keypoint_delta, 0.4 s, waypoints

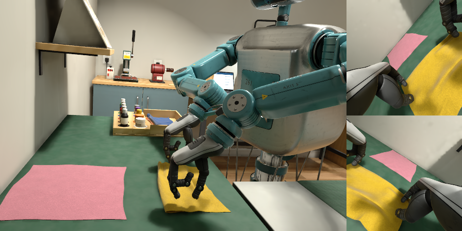R 38 295 727, 6 98 -19, -99 3 -12, 10, tips 15 29 124, 15 65 125, 6 44 74. L 57 297 533, 4 100 -6, 99 -3 11, 14, tips 15 -26 124, 15 -67 125, 6 -44 74. Base. Camera 1131, 2 22 97, 100 -9 0

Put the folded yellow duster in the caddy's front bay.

R478511493504499500495499499t500501500i500501500m500500500 L484511496501500500492499498t500501500i500501500m500501499 B500499500
